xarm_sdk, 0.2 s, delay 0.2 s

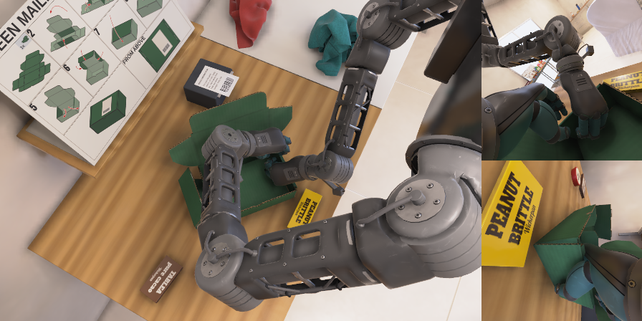R 338 10 21, 42 -51 -75, 65 75 -15, 6, tips 15 36 123, 21 57 124, 4 56 124, -12 55 121. L 361 13 98, 3 -28 -96, 70 69 -18, 22, tips 15 -28 124, 24 -65 125, 6 -65 125, -10 -40 66. Base. Camera 161 483 1138, 23 -36 -91, -88 -47 -4
right.set_servo_cartesian([338.2, 10.3, 20.9, -168.8, 40.6, 146.5])
right.set_gripper_position(49)
right.move_thumb(14.9, 36.0, 123.3)
right.move_index(21.1, 56.9, 124.1)
right.move_middle(4.1, 56.2, 124.1)
right.move_ring(-12.3, 54.6, 121.4)
left.set_servo_cartesian([361.1, 12.7, 97.6, -169.2, 12.5, 136.8])
left.set_gripper_position(191)
left.move_thumb(14.7, -28.5, 124.1)
left.move_index(24.0, -65.1, 125.1)
left.move_middle(6.4, -64.9, 125.0)
left.move_ring(-9.7, -40.2, 65.8)
base.move(0.0, 0.0, 0.0)

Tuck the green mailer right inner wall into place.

right.set_servo_cartesian([336.7, 9.3, 17.9, -168.6, 40.9, 146.9])
right.set_gripper_position(0)
right.move_thumb(15.8, 45.0, 120.4)
right.move_index(20.9, 51.1, 122.2)
right.move_middle(4.2, 55.1, 124.0)
right.move_ring(-12.3, 54.0, 121.3)
left.set_servo_cartesian([382.9, 73.0, 111.5, -180.9, 13.2, 135.0])
left.set_gripper_position(228)
left.move_thumb(14.8, -26.7, 124.1)
left.move_index(24.0, -67.6, 125.1)
left.move_middle(6.4, -67.4, 125.0)
left.move_ring(-9.5, -39.8, 66.1)
base.move(0.0, -0.1, 0.0)
